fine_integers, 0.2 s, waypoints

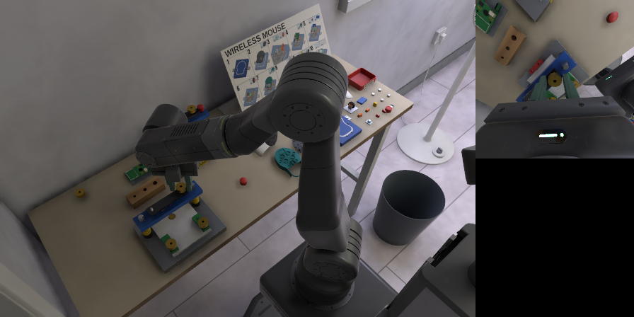R 430 174 133, 0 0 -100, -64 -77 0, 33. Base. Camera -125 396 945, 51 -38 -77, -62 -79 -2
43043,17395,13268,-29524,10690,4,3309,0,0,0

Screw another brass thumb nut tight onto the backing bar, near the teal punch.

43043,17366,13322,-31240,3231,17,3309,6,-11,-3
